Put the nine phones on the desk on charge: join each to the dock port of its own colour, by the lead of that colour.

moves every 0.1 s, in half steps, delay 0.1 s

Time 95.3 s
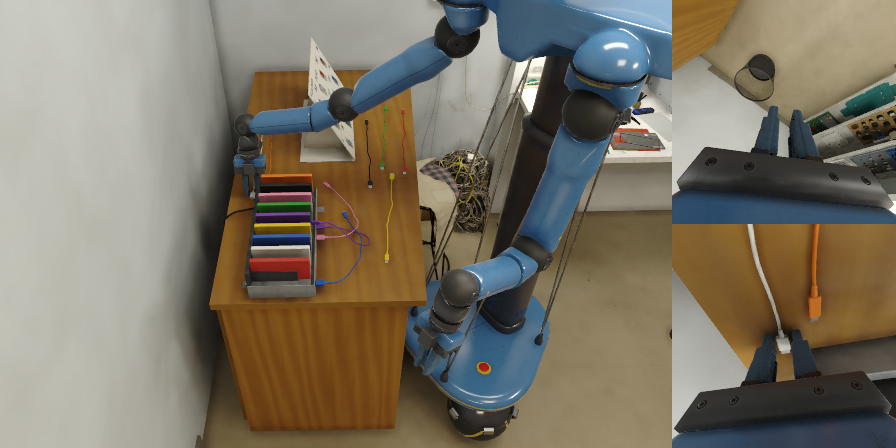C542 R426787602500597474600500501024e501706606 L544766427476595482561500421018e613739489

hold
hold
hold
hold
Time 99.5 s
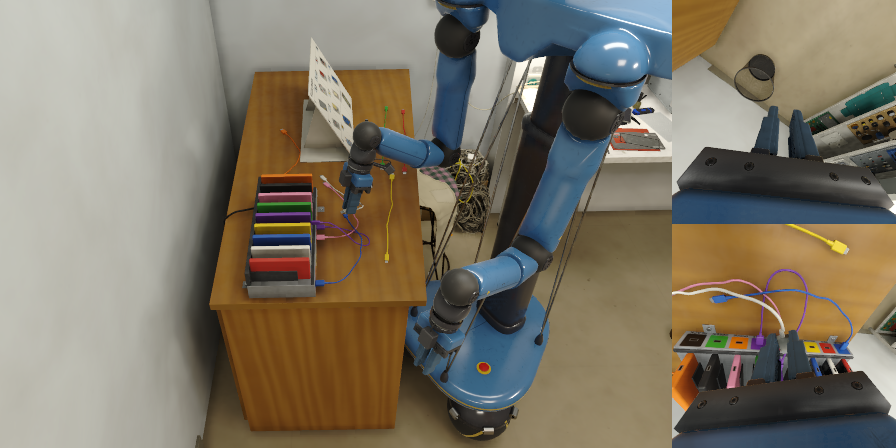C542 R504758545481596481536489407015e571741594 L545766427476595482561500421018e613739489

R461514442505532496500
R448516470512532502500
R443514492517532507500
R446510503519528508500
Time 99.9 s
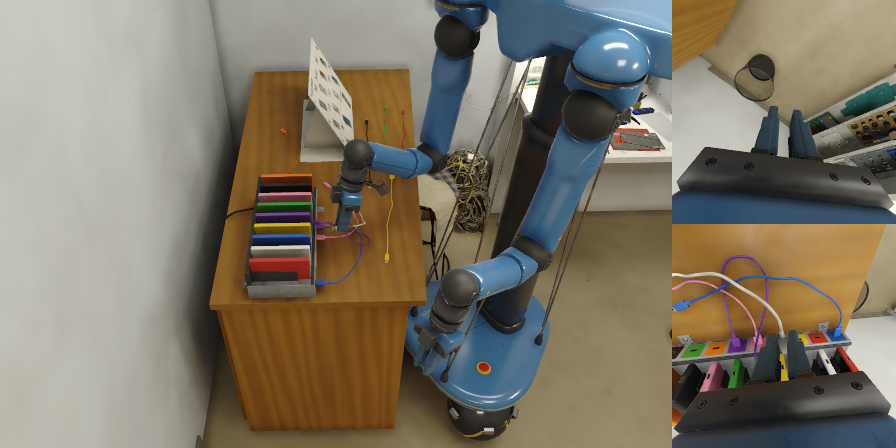C542 R495762534479597491513493401015e561740585 L544766427476595482561500421018e613739489

R466504504511516506500
hold
hold
hold
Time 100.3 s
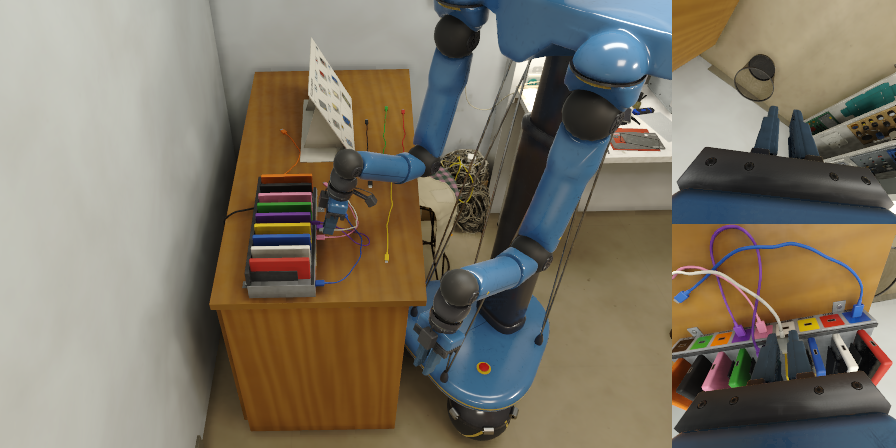C542 R489763535475597499503500400015e559739583 L544766427476595482561500421018e613739489

R500530500
R498558499
R500562500
R500550500500500500500
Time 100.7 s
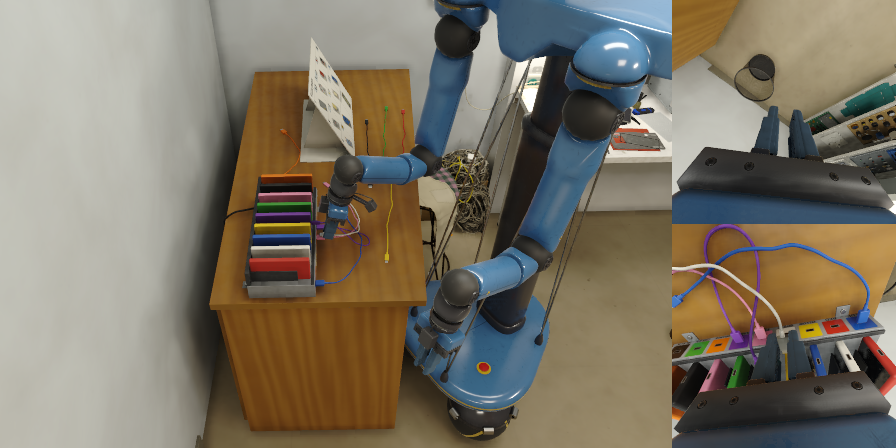C542 R489771535476597500503500400015e561740585 L545766427476595482561500421018e613739489

R499540502
R499530502
R496520500
R494514499
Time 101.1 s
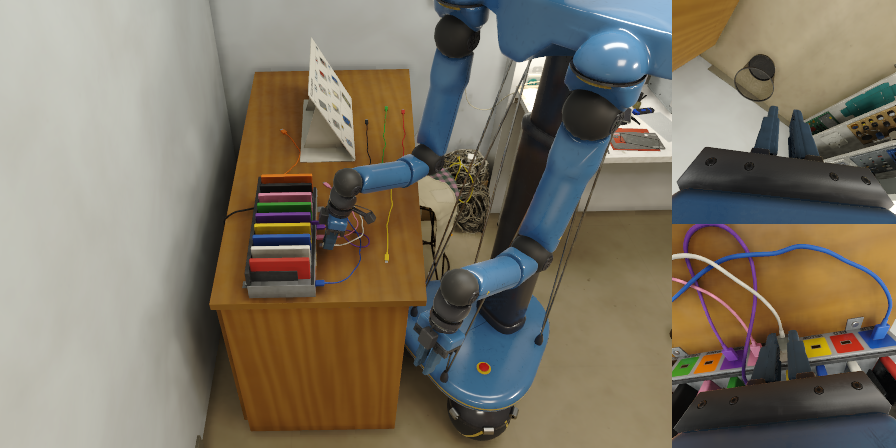C542 R489779535476597500503500400015e562740586 L545766427476595482561500421018e613739489

R493506501
R493502501
R491500500
R493498501
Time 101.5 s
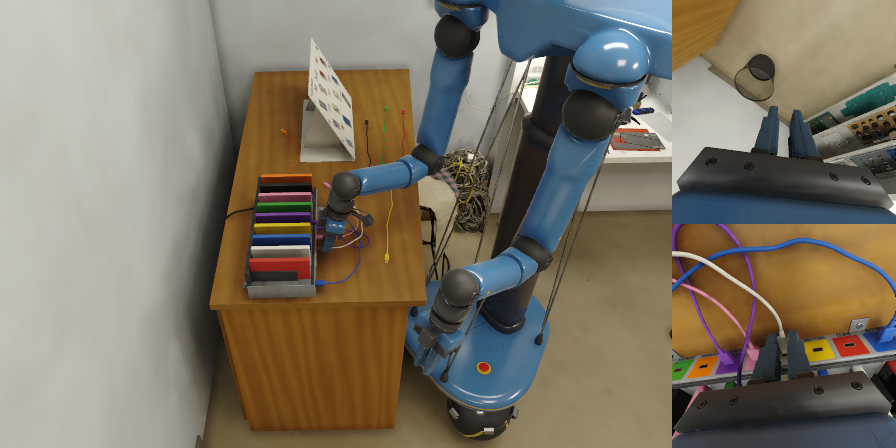C542 R487781535476597500503500400015e561740585 L544766427476595482561500421018e613739489

R491498500499500502500
R489498499
R487498500500500504500
R484498500
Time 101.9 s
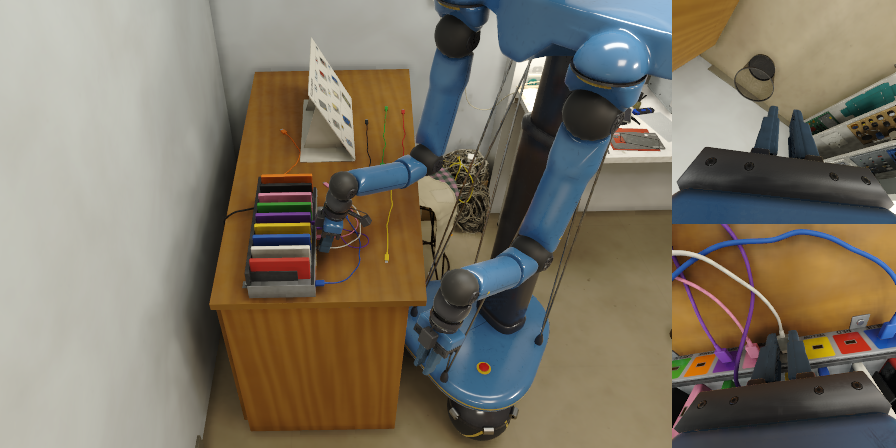C542 R486781535476597499503500400015e560740585 L545766427476595482561500421018e613739489

R482498499
R480498498501502507500
R479498498
hold
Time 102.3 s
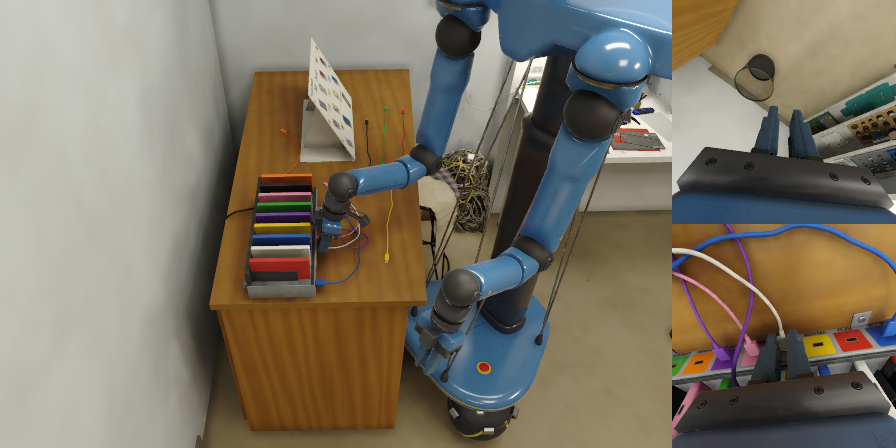C542 R484781535474597500502501400015e560739585 L545766427476595482561500421018e613739489

R485498499
R487498500498500504500
R494498499499500502500
R501498498500500500500
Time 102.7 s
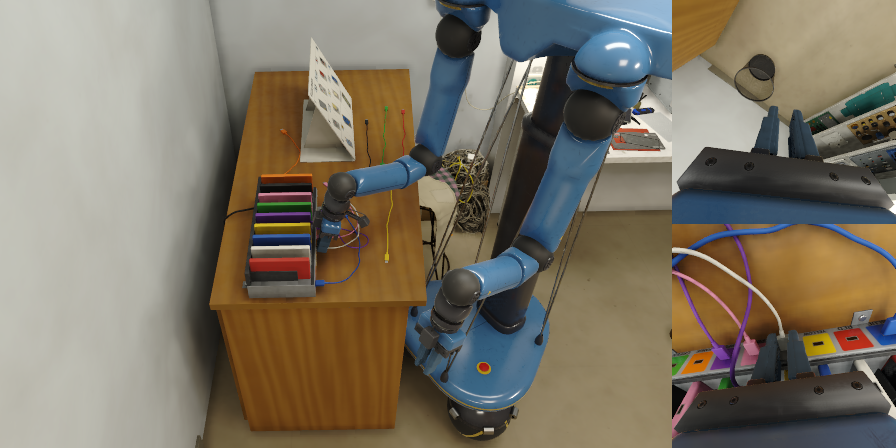C542 R484781535475597500502500400015e560739584 L545766427476595482561500421018e613739489

R504498500
R507498499500500500500
R507498499
hold
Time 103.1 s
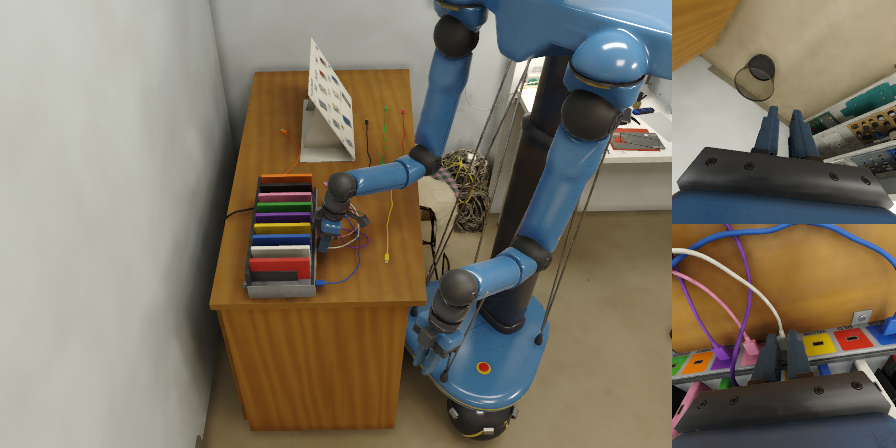C542 R484781535474597500502500400015e560739585 L544766427476595482561500420018e613739489

hold
R507498499499498497512
hold
hold
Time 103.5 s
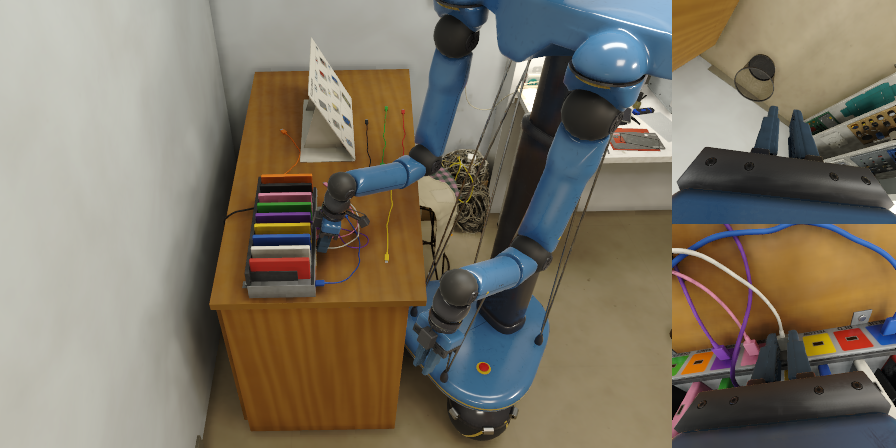C542 R484781535475597500502500400015e560739585 L544766427476595482561500421018e613739489

hold
hold
hold
R499482502500502500500
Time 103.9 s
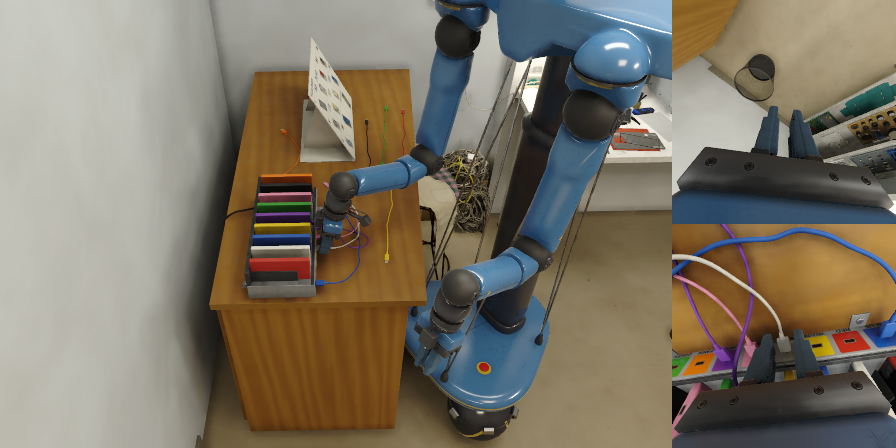C542 R485780535475597499503500400027e560739585 L545766427476595482561500421018e613739489

R502450501502502501500
R505422498501500503500
R510406499 L500498500
R512412495494500506500 L496484495498500504500
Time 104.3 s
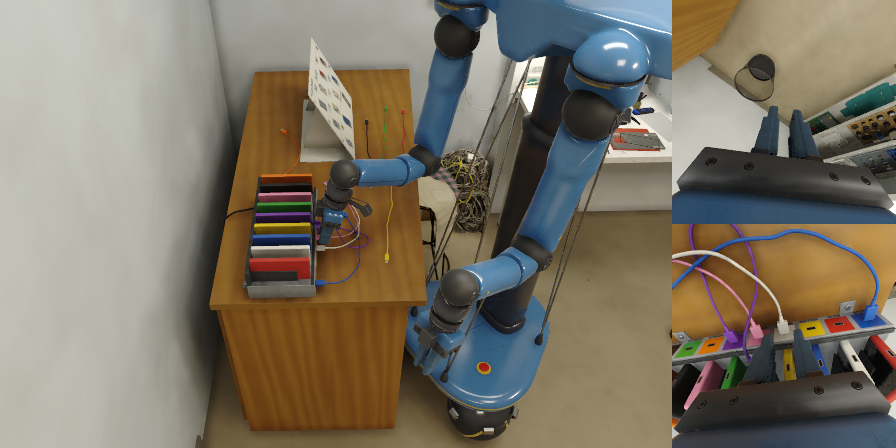C542 R486765535474597500502500400027e558739583 L544766427476595482561500421018e613739489

R509430487485500515500 L489462492493500508500
R509452482480498521500 L484446487489500512500
R509466482476498523500 L483436486488500514500
R507478488482498517500 L486448488492500511500
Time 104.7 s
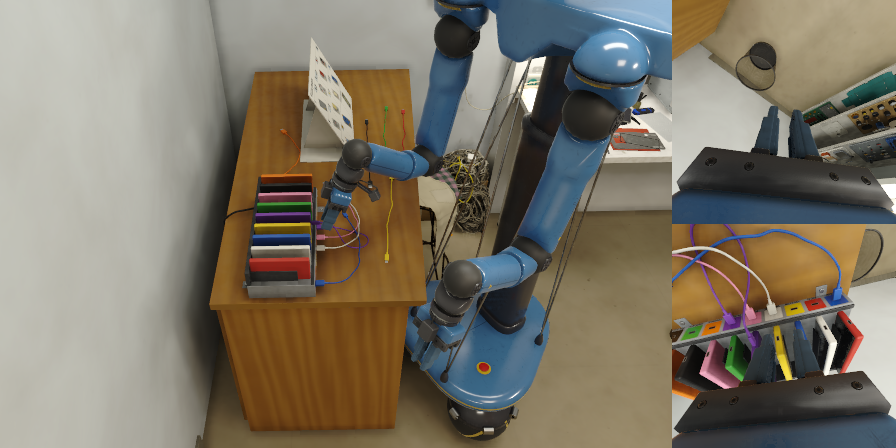C542 R489753531461591486504487401027e563740586 L541756424469592476561500421018e612738487

R503490495491498509500 L494476494
hold
hold
hold
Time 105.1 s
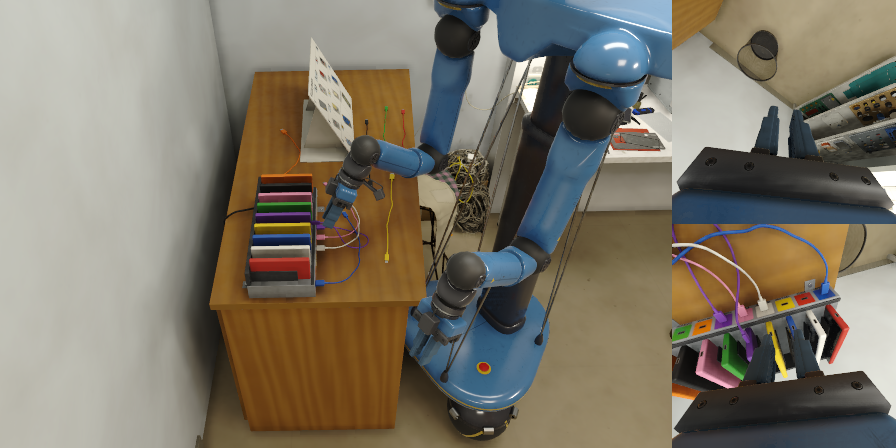C542 R489752530457589482506483402027e565740588 L540753424466591474561500421018e611738487

hold
hold
L502500501
hold
hold
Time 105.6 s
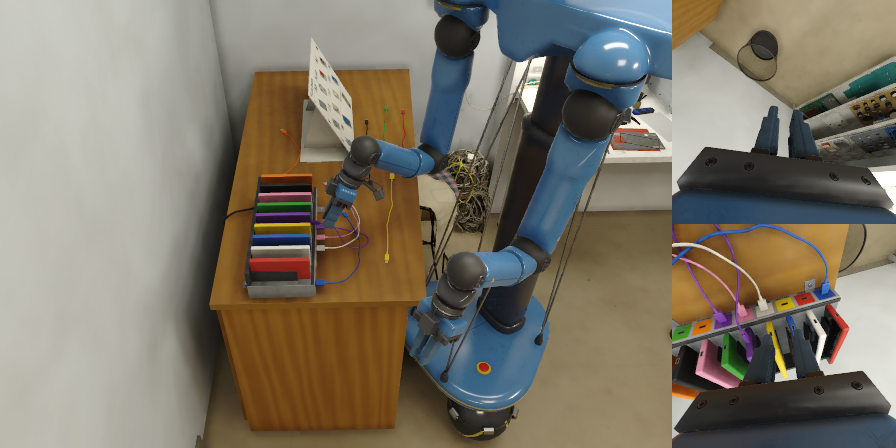C542 R489752530457589482506483402027e565740588 L541753424466591474561500421018e611738487

hold
R500496500 L500496500
R500486500e500486500 L500486500e500486500
R500472500e500470500 L500472500e502470501
R500458500e500460500 L502458501e500460500
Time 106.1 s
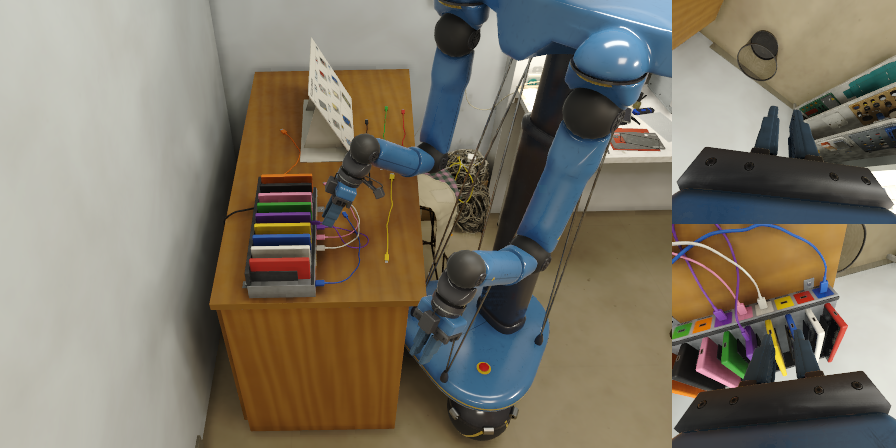C542 R489749530457589482506483402027e564737588 L541749424466591474561500421018e611735487

R502450501e497458496 L502450501e498458499
R502448501e496458495 L500446500e496458498
R500454500e498460499 L500454500e498460499
R500460500e500460500 L500462500e500460500
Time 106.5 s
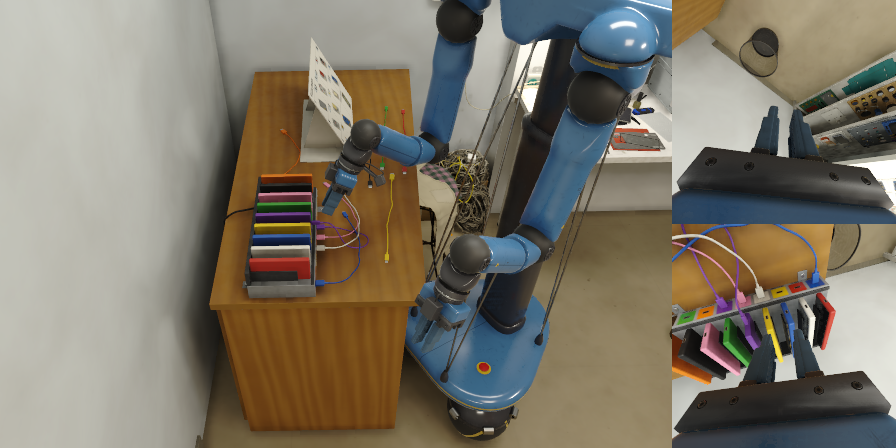C542 R489738530457589482506483402027e564728587 L541738424466591474561500421018e610726486

R500462500e502460501 L500464500e502460501
R502460501e500460500 L502460501e502460501
R502462501e502460501 L502460501e502460501
R500460500e500460500 L500460500e500460500
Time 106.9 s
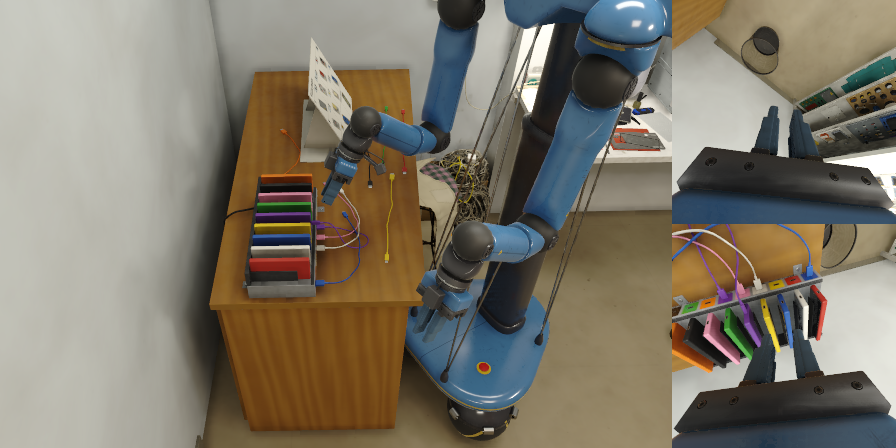C542 R489729530457589482506483402027e564719587 L541730424466591474561500421018e611717486

R500462500e500460500 L500460500e500460500
R500462500e502460501 L500462500e501460503
R500472500e504460505 L500472500e504462505
R500484500e504474505 L500484500e504476505
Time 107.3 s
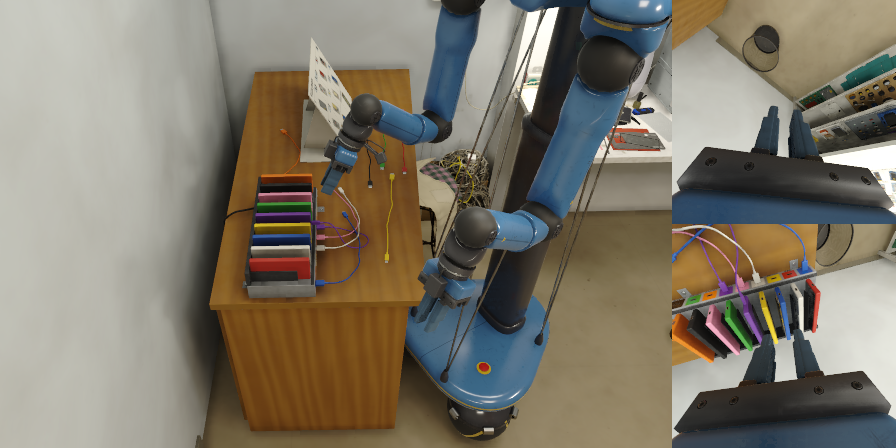C542 R489721530457589482505483402027e564710588 L541722424467591474561500421018e611708487

hold
hold
hold
hold
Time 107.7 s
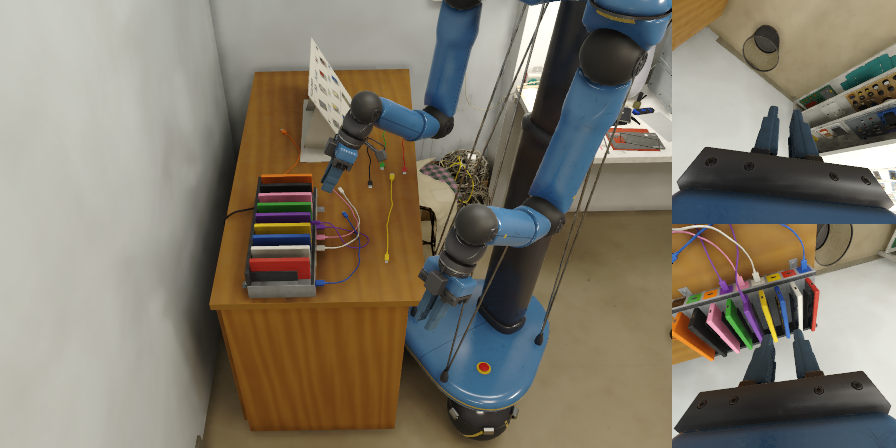C542 R489721530457589482506483402027e565709588 L541722424466591474561500421018e611707487

hold
B500502497
B500507488
L500500500 B500514475
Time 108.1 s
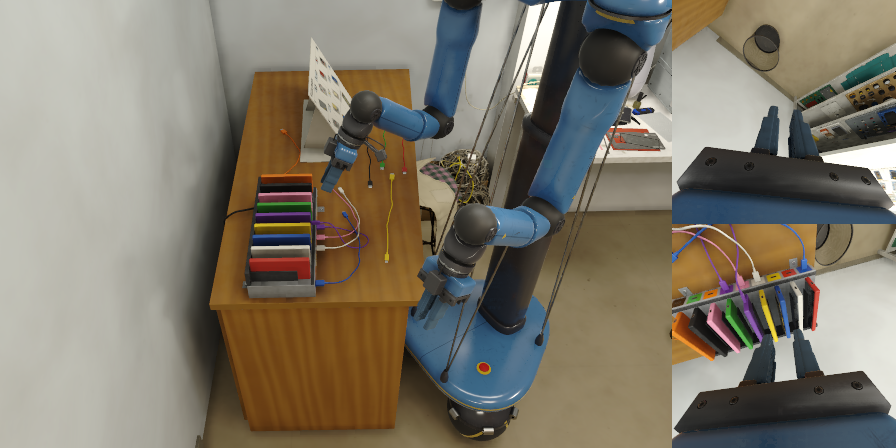C542 R489721532457589483504483402027e566709587 L539721424466591475559500420018e611707486

B500521463
B500528453
B501533444
B501537436
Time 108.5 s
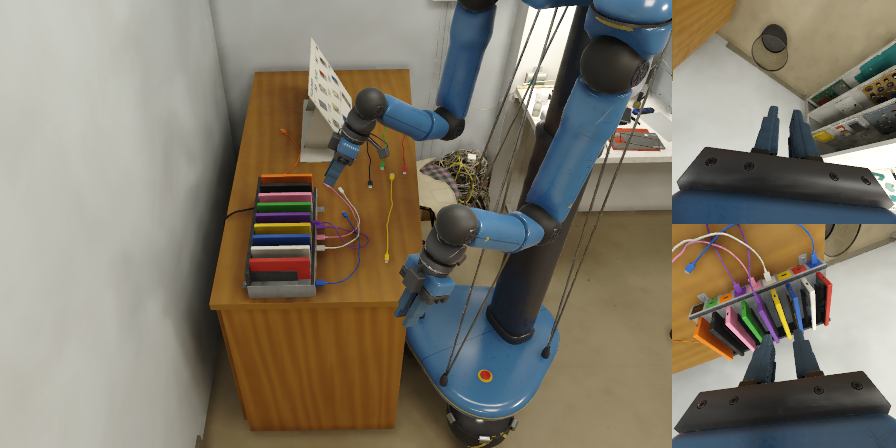C542 R492721539455589489490483402027e576709584 L527721426463591480548500412018e606707477

B502540430
B502542426
B502543424
B502543424
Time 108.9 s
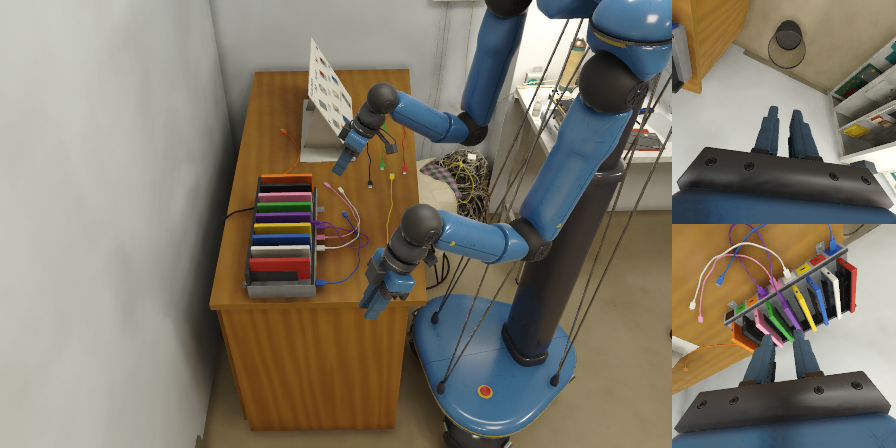C542 R499721551454589499469483407027e590709576 L507722433459591489527500404018e596707465

B502542428
B502539432
B501535439
B501530447
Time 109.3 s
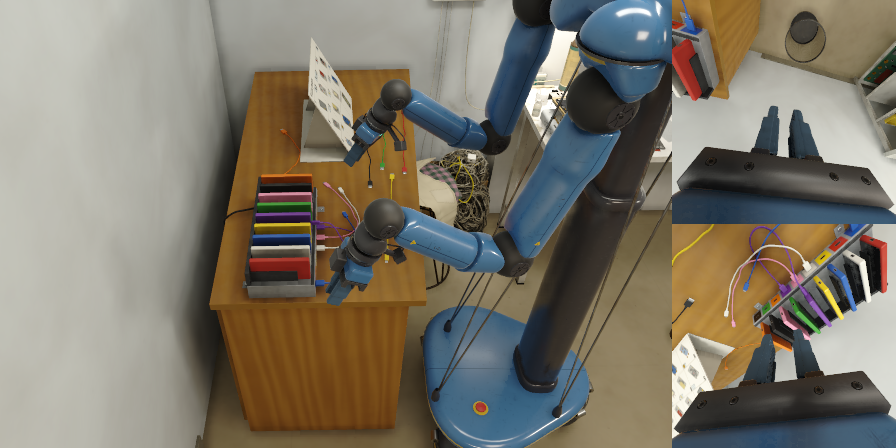C542 R507721560455589509450483415027e602709566 L491722443458591497506500400018e585707456

B501525456
B500518467
B500511480
B500504492
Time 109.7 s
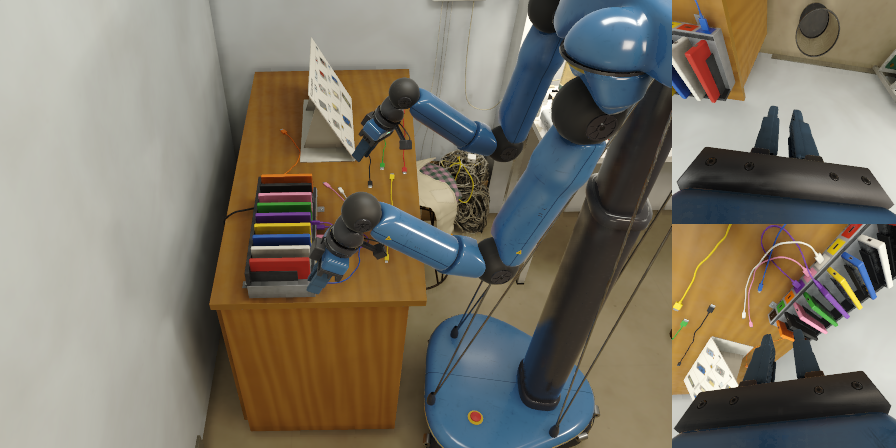C542 R512721564456589514441483421027e607709560 L483722449458591502496500400018e578707453

hold
hold
hold
hold
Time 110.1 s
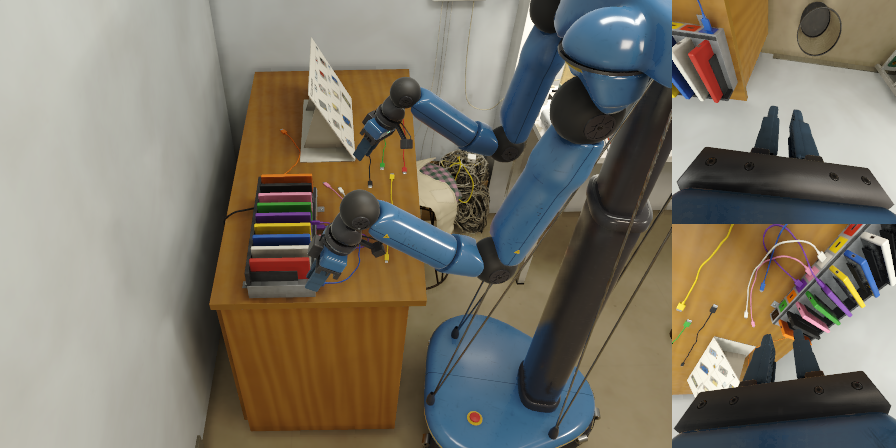C542 R512721565456589513441483421027e607709560 L483721450458591502496500400018e578707453

hold
R509520525499512494497
R519542553498524490500
R524554567496530489500
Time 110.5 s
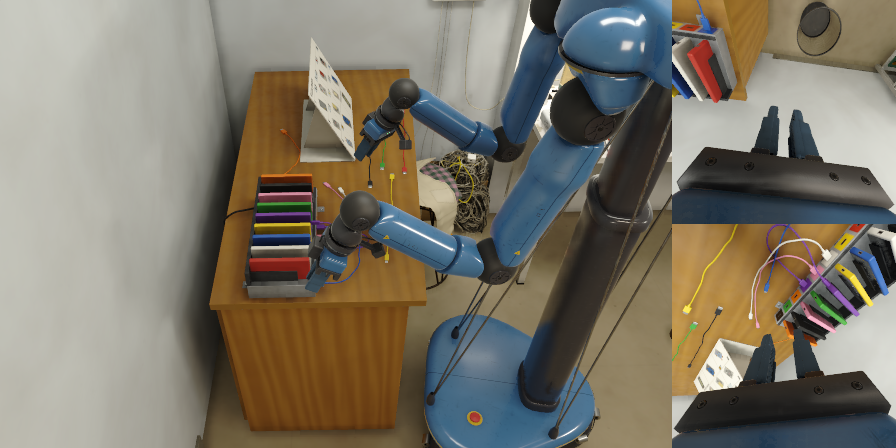C542 R514725570461590516434484427024e608709561 L483722449458591502496500400018e578707453

R527556570496534489500
R529556570498534488500
R530556567498534488500
R530554567498534490500
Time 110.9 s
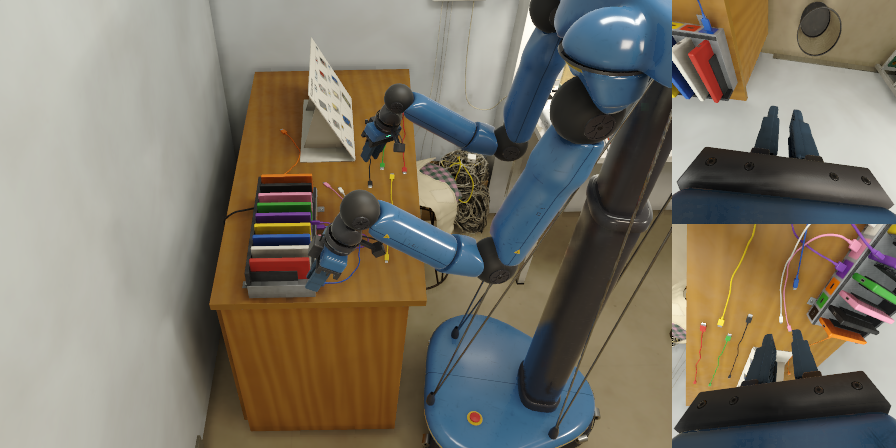C542 R520738585474594522416489447024e610709562 L484722450458591502496500400018e578707453

R532554569498534490500
R534556569498534490500
R534556569498534492500
R536554568498536492500
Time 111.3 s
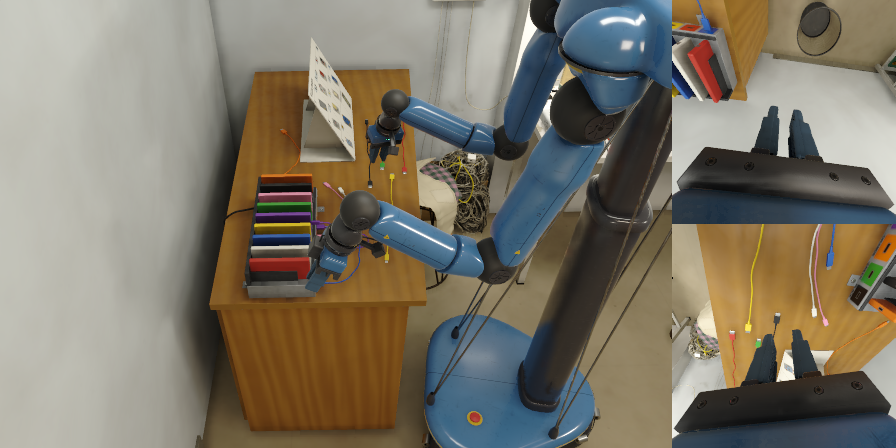C542 R527751601487596525405495470024e610709563 L483722450458591502496500400018e578707453

R538554568499536494500
R538554568499534494500
R540554567501534496500
R539548559501532496500
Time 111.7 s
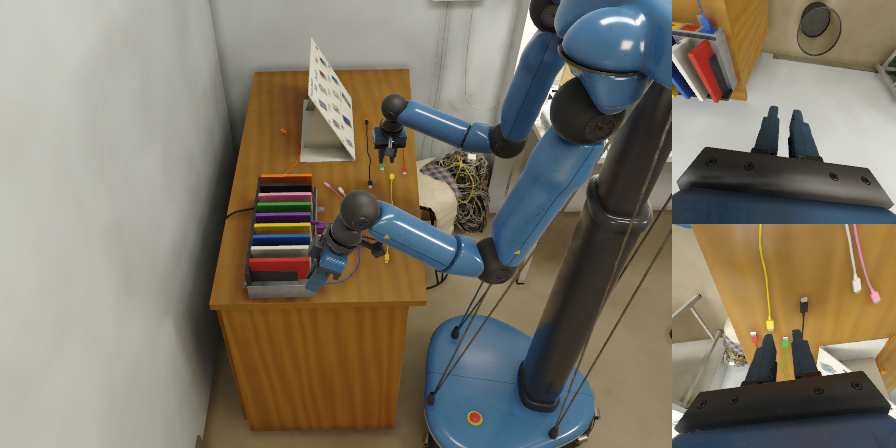C542 R536763616498597526400499497024e609709565 L483722450458591502496500400018e578707453

R532540549500526498500
R518522529500514500500
R506506509
hold
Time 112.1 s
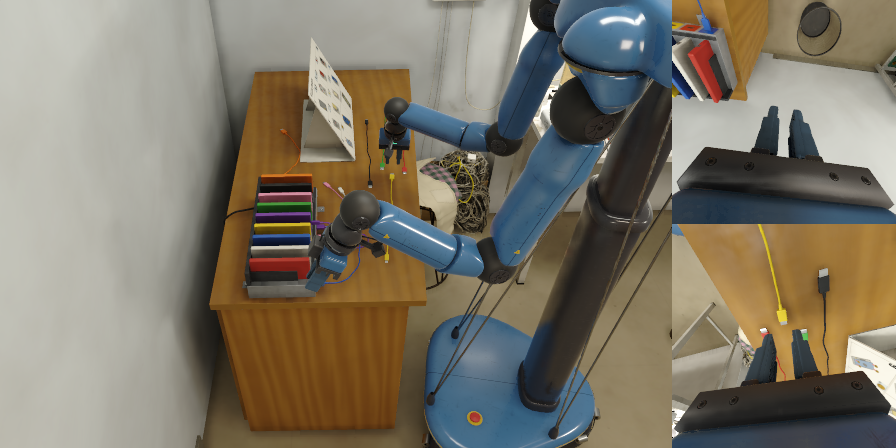C542 R540769623502597525400500509024e608709567 L483721450458591502496500400018e578707453

hold
hold
R502528502500502500500
R502554502
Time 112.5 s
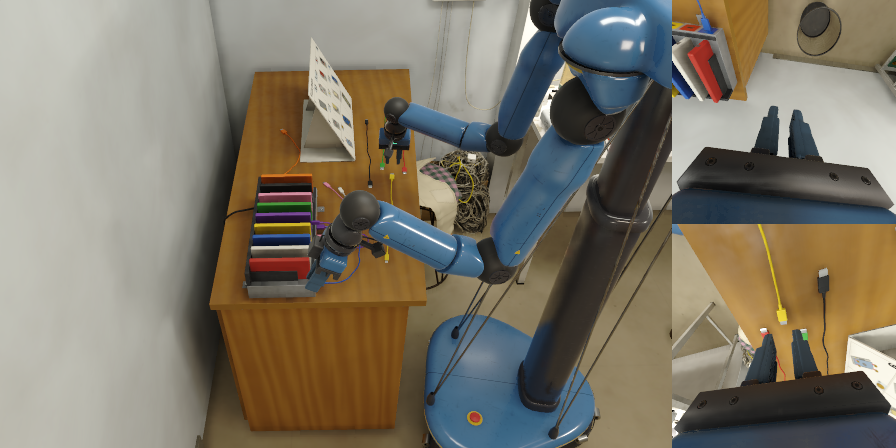C542 R540771623502597526400500510024e607709567 L484722450458591502496500400018e578707453

R500558502502502500500
R500550502
R500540500
R500530500500500500500
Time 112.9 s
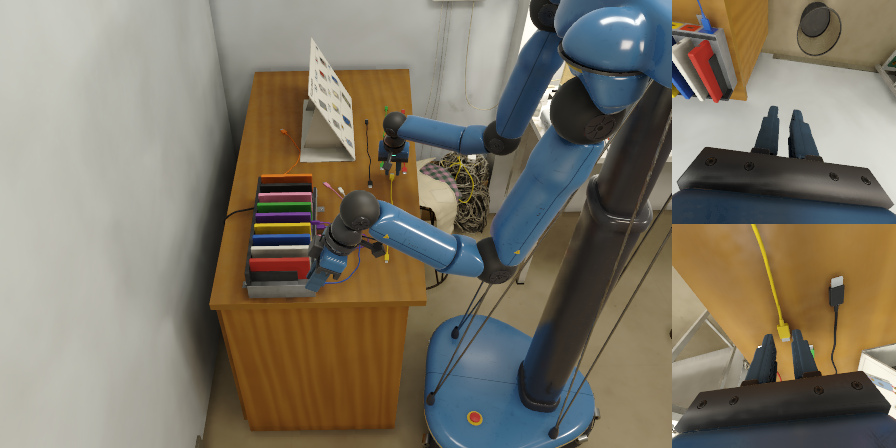C542 R540783623503596526401500511024e606709568 L483722450458591502496500400018e578707453

R500522500
R500516500
R502508500
R500502500
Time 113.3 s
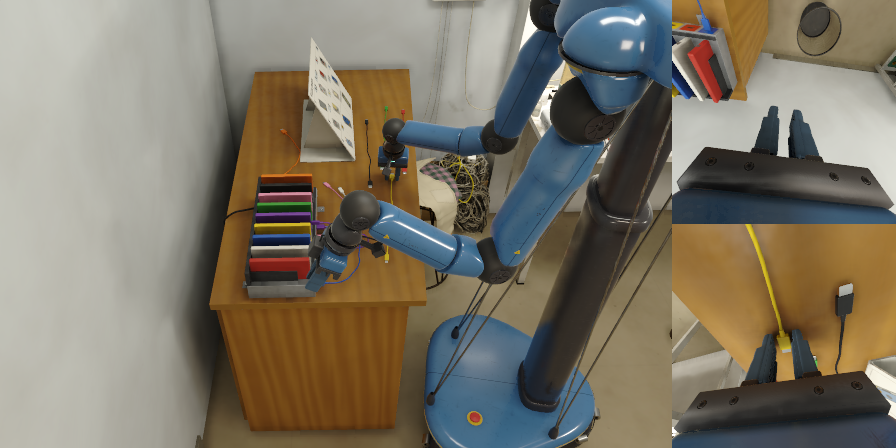C542 R540786623503596526401500511024e605709568 L483722450458591502496500400018e578707453

hold
hold
R502500500500500500476
hold
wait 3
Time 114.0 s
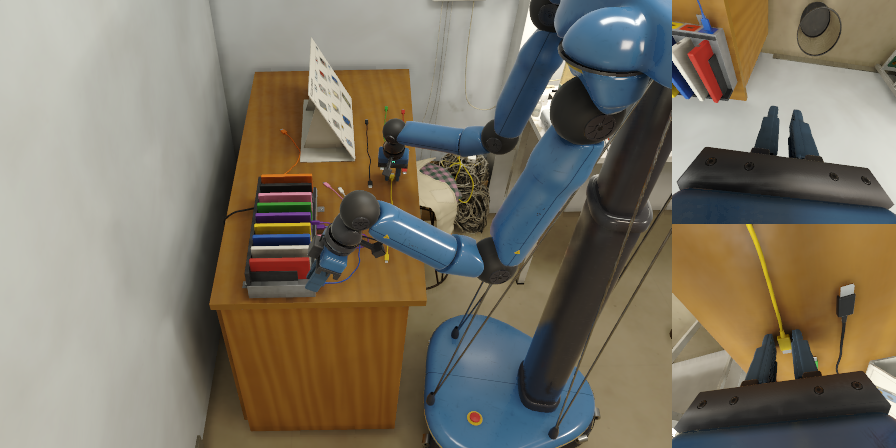C542 R540787623503596526401500511015e605709568 L483722450458591502496500400018e578707453

hold
R500498498
R499490496
R499480494
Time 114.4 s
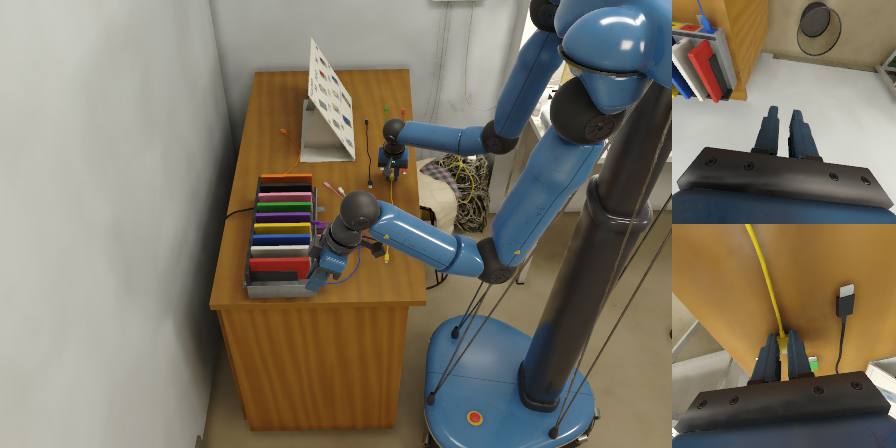C542 R540786623503596526401500511015e605709568 L483722450458591502496500400018e578707453

R498470492
R500464490
R501476494
R500492498
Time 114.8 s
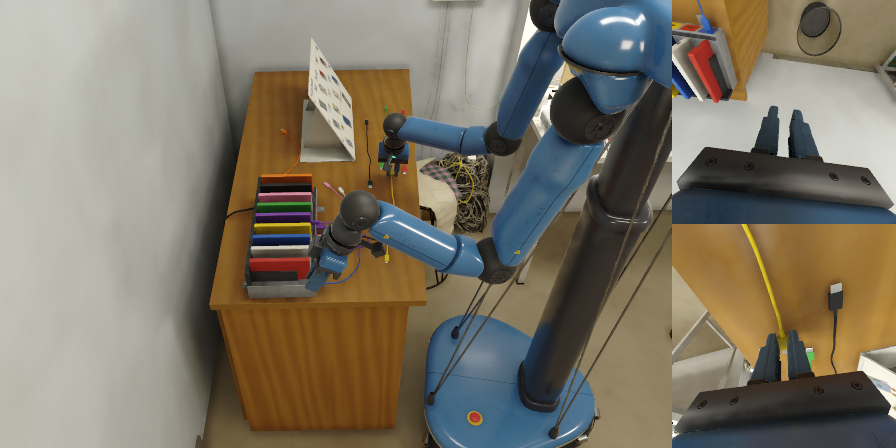C542 R540779621503596526401500511015e607709567 L484722450458591502496500400018e578707453

hold
hold
hold
hold
R487490476497488496500
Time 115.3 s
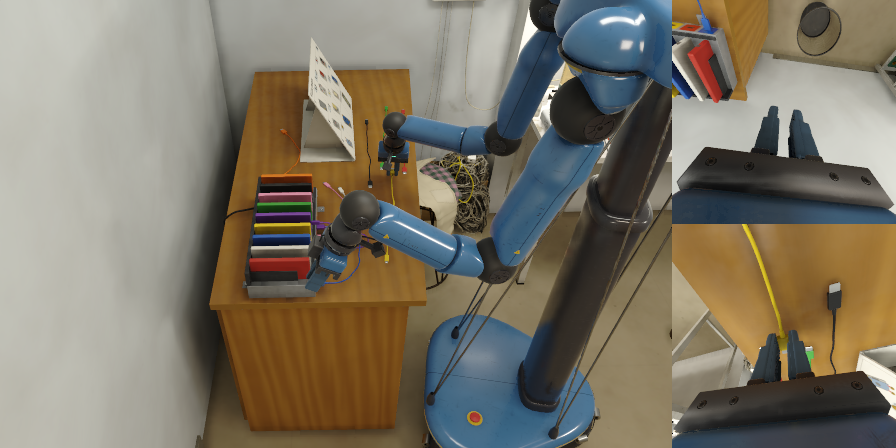C542 R540780621503596526401500511015e607709567 L483722450458591502496500400018e578707453

R472480451494476493500
R465478438492468491500
R464480436490466492500
R464478436490466492500
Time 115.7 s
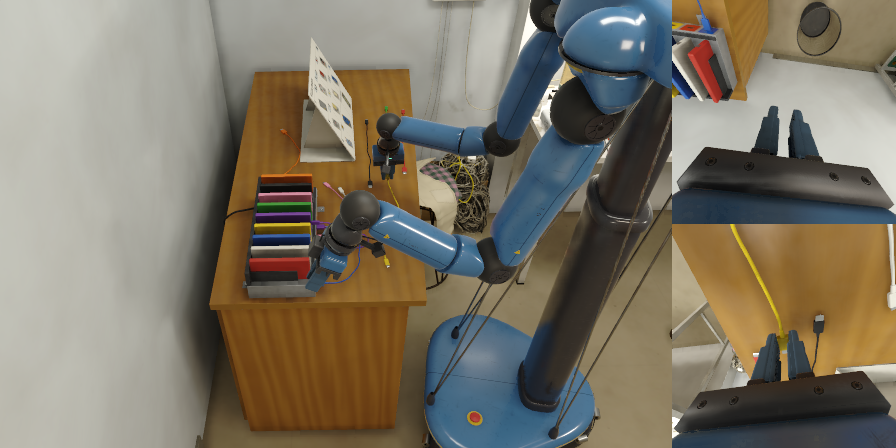C542 R533775609503597522401506488015e605709566 L483722450458591502496500400018e578707453

R464478434491466494500
R466478433493466493500
R466476433493466493500
R464474434493466495500
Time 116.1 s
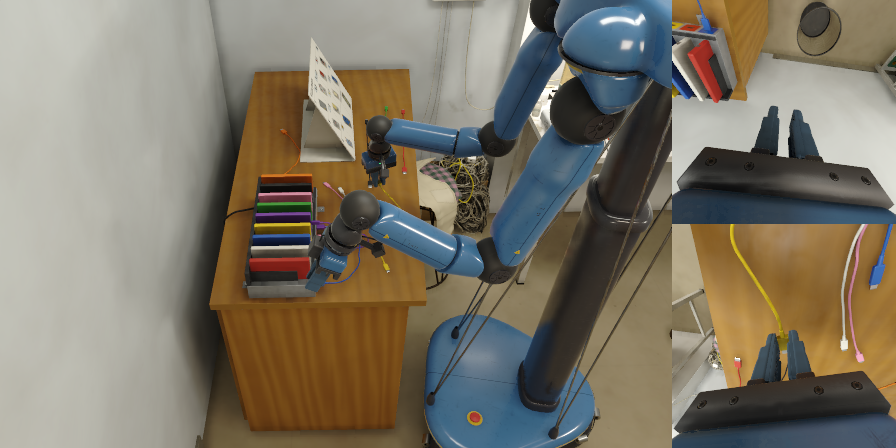C542 R525770594503598518408510463015e601708565 L484722450458591502496500400018e578707453

R464474434493466495500
R466472433495466497500
R464472434495464497500
R466474433496464499500
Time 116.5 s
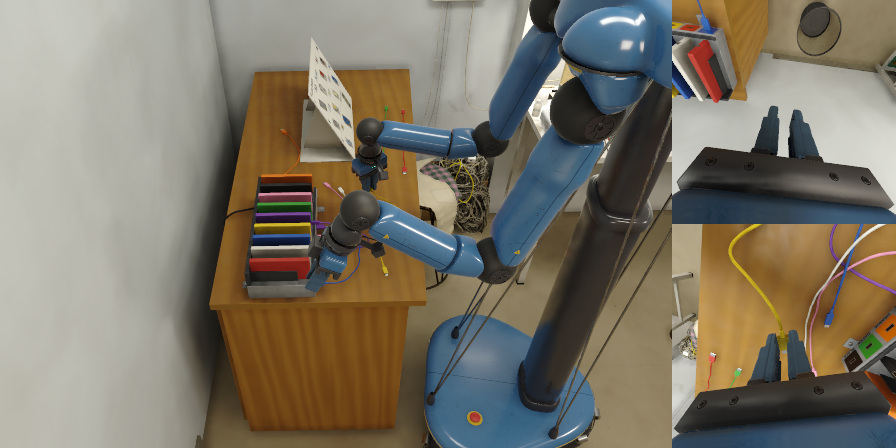C542 R518764579502599515422511439015e596707563 L483722450458591502496500400018e578707453

R464474432496464501500
R464478432496464501500
R463482430496466501500
R463488430497466505500
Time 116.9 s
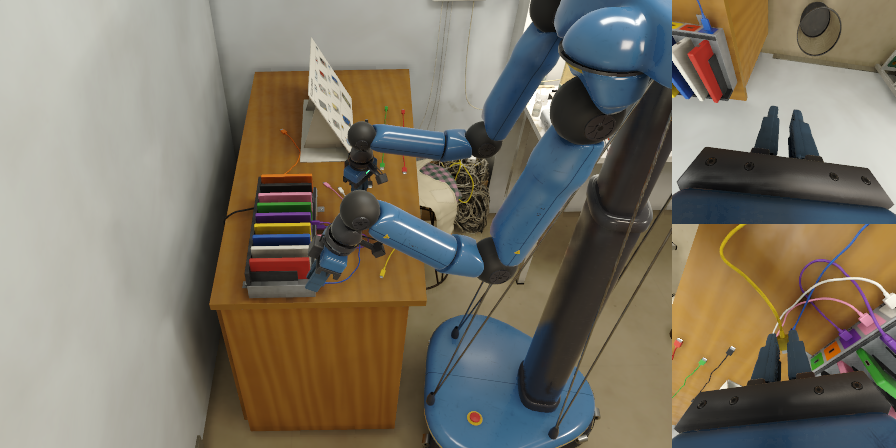C542 R509759564498599512441509420015e591706560 L484722450458591502496500400018e578707453

R463492430497464507500
R463496428497464507500
R462500426495466507500
R462506426496466509500
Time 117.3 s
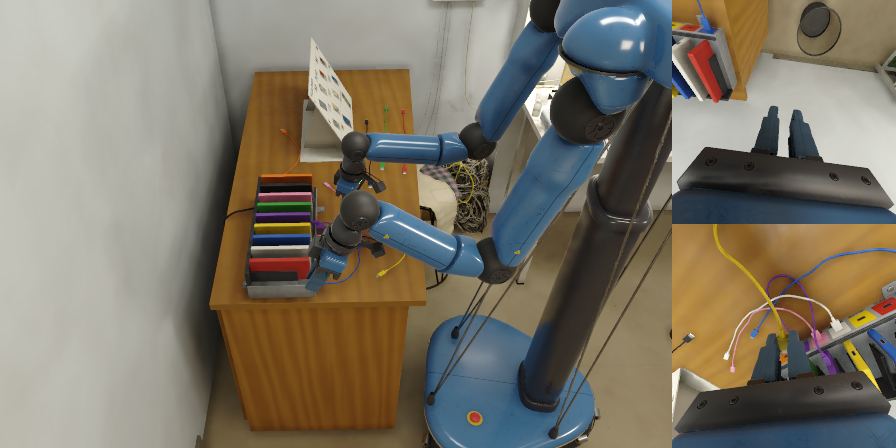C542 R501759548490599509464505407015e586704556 L484722450458591502496500400018e578707453

R463510428496466511500
R463510428497466513500
R463512428497466513500
R466512433498468513500
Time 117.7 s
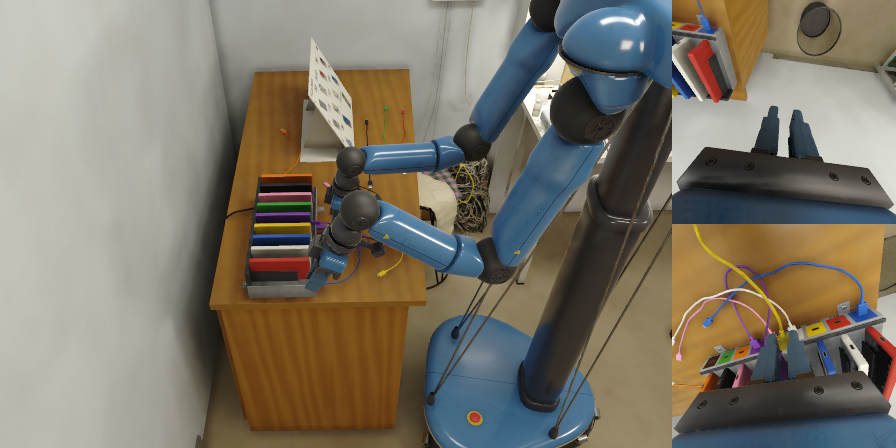C542 R493761532480598503490501401015e582702551 L483722450458591502496500400018e578707453

R470510445500474512500
R481506467500484508500
hold
hold
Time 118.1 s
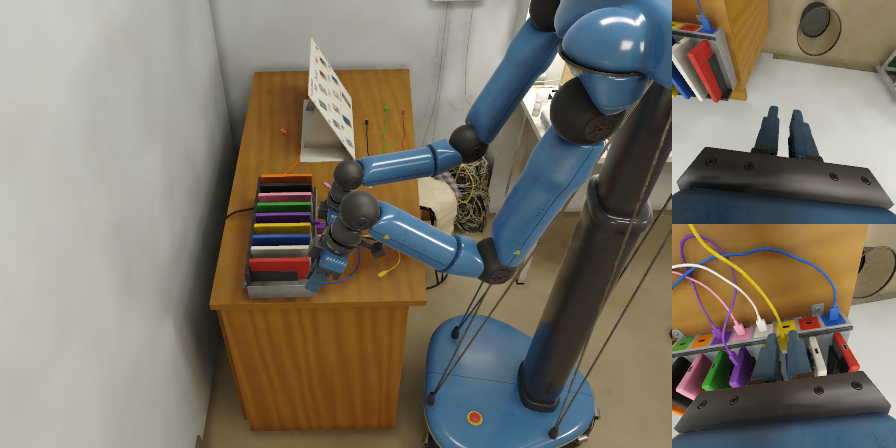C542 R488763524474597500503501400015e580700548 L483722450458591502496500400018e578707453

R502498502
hold
R500500500
R500522500
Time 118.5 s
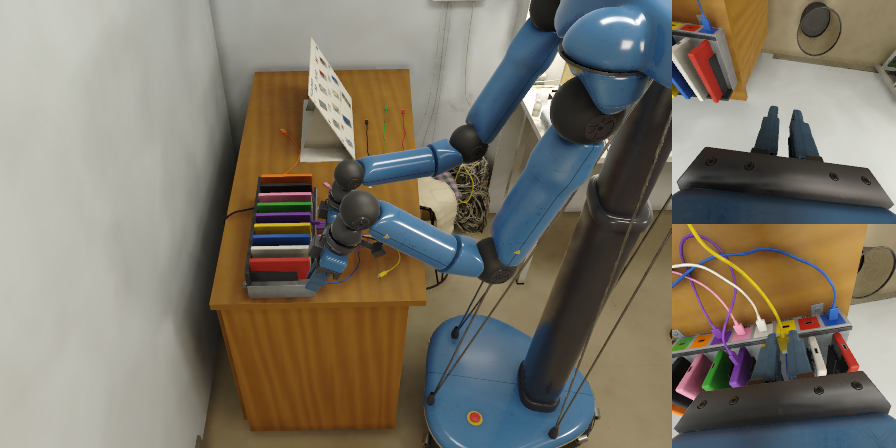C542 R489763524474597500503500400015e580701548 L484722450458591502496500400018e578707453

R502550500
R504560499498500502500
R502552500
R502540500
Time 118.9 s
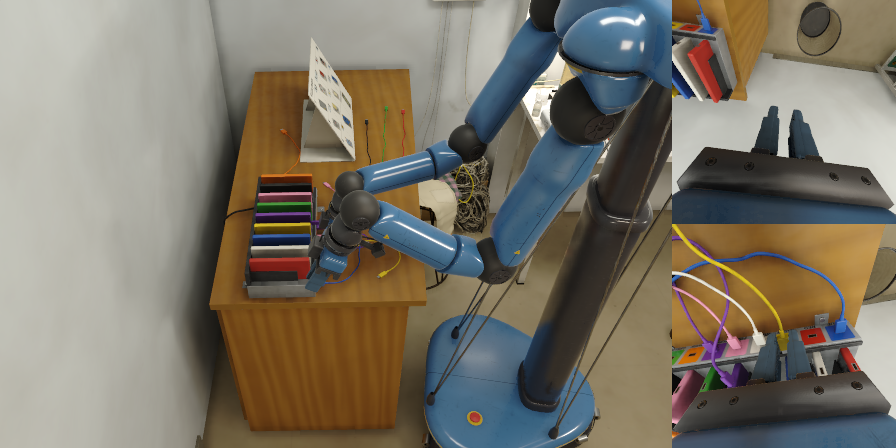C542 R489775524474597499503500400015e579700548 L483722450458591502496500400018e578707453

R500530500
R498522500
R494514499
R492506500
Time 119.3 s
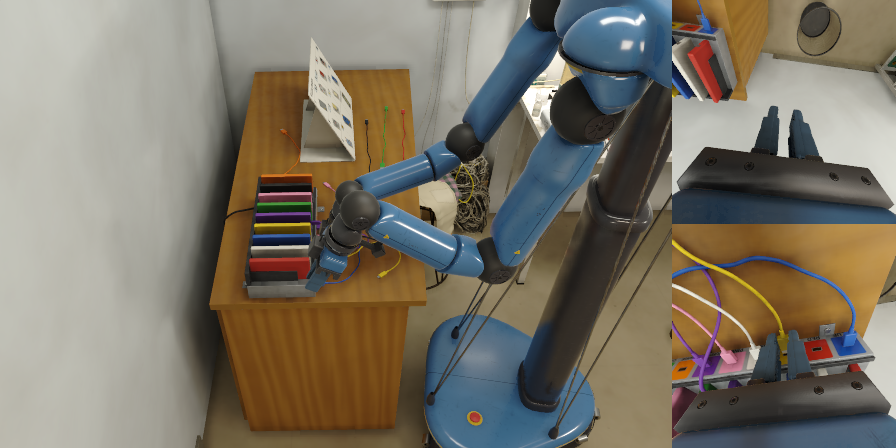C542 R488780524474596499503500400015e576699547 L483722450458591502496500400018e578707453

R492502500
R494500499
R494500499
R492498500
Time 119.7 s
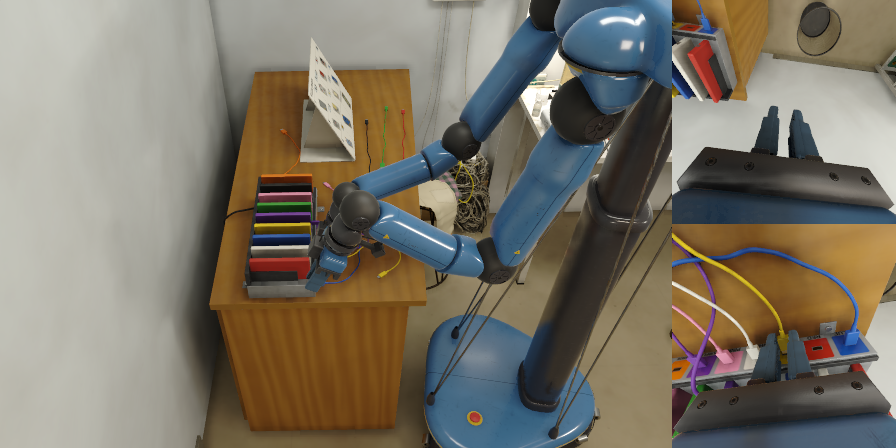C542 R487780524474597499503500400015e574697547 L483722450458591502496500400018e578707453

R488498500500500502500
R486498501
R484498499499500504500
R482498500499500506500
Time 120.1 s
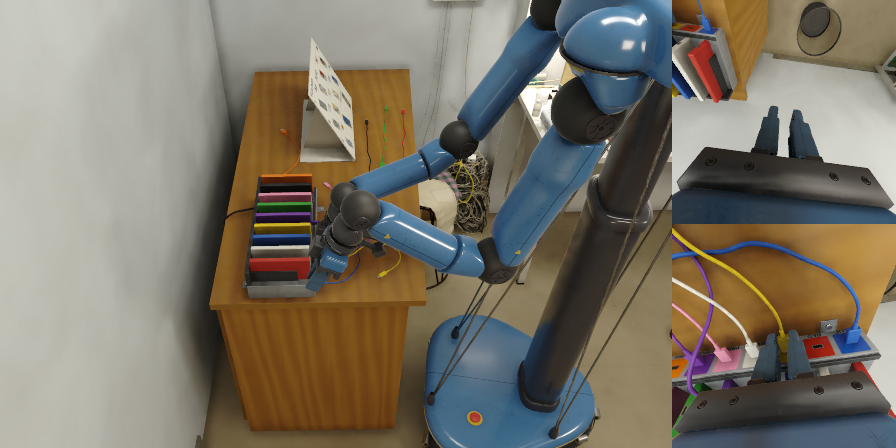C542 R486780524474596499503500400015e572696547 L484721450458591502496500400018e578707453

R480498500
R477498499
hold
hold
